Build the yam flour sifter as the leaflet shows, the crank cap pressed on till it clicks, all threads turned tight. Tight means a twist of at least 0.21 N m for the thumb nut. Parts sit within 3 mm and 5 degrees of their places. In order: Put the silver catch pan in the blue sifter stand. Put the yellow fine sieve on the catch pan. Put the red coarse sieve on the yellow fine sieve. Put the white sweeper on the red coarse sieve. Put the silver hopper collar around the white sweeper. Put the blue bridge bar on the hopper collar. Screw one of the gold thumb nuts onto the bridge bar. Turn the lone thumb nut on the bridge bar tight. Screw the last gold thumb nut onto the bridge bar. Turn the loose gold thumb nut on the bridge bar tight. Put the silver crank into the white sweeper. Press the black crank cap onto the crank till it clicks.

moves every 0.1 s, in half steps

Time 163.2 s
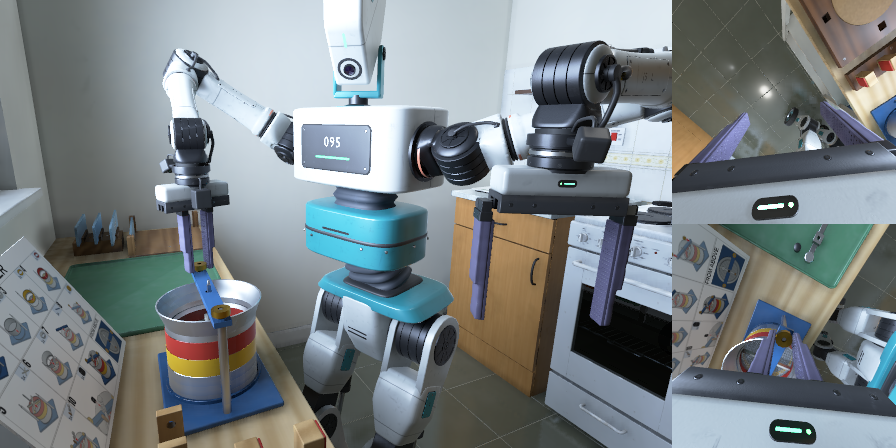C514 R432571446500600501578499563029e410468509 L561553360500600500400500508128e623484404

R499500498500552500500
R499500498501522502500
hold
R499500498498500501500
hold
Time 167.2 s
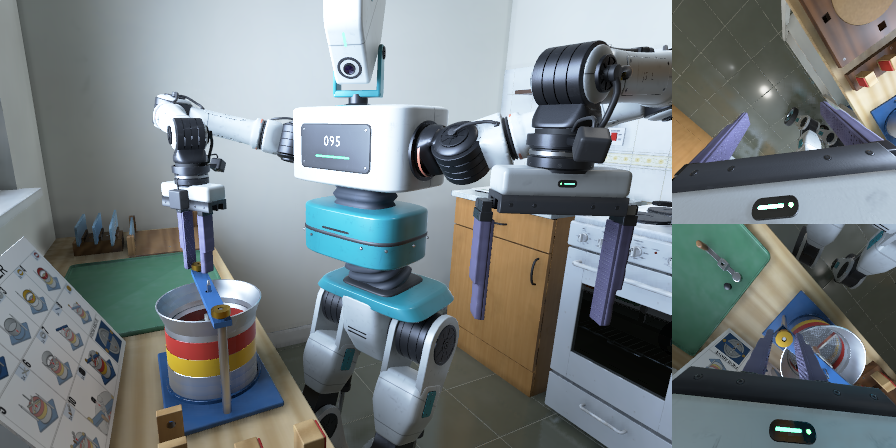C514 R431571446500600501591500458038e398493512 L561553360500600500400500508128e623483404

R500500500500446500500
hold
R500500500500496500500
hold
R500500500500500500485
hold
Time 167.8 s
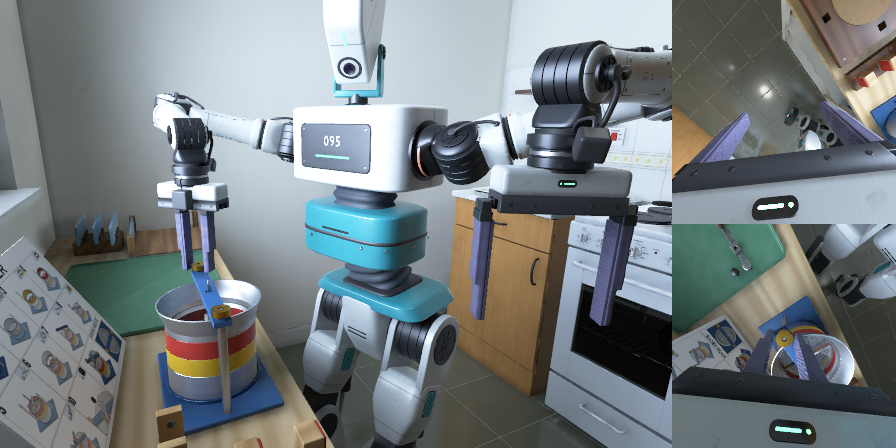C514 R431571446500600500597500474038e398492512 L561553360500600500400500508128e623483404

hold
hold
hold
R500500500500518500500
R500500500500546500493
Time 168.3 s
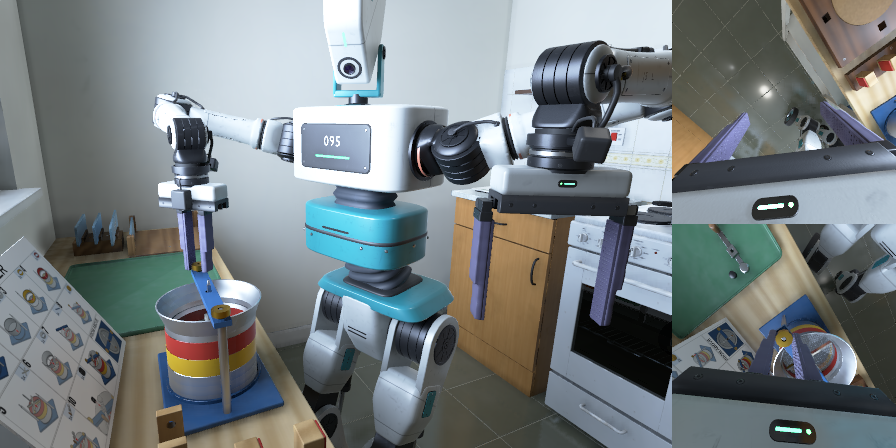C514 R431571446500600500593500464029e398493512 L561553360500600500400500508128e623483404

R500500500501574502504
R500500500501594502500e503486501
R500500500500606500500
R500500500500610500500
R500500500498610501500e504484500
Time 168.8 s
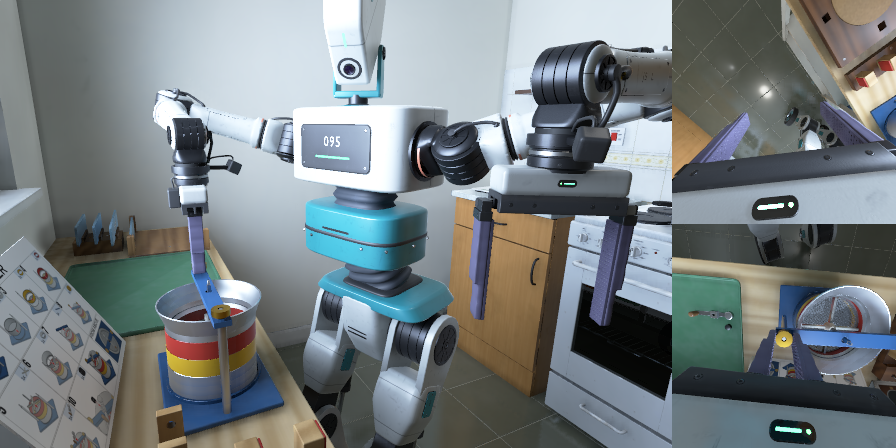C514 R431571446500600501527500404029e399490512 L561553360500600500400500508128e623484404

R503500501499610503500
R502500499500610500500
R502500499499610498500e504488500
R502500499500610500500
R502500499500610500500
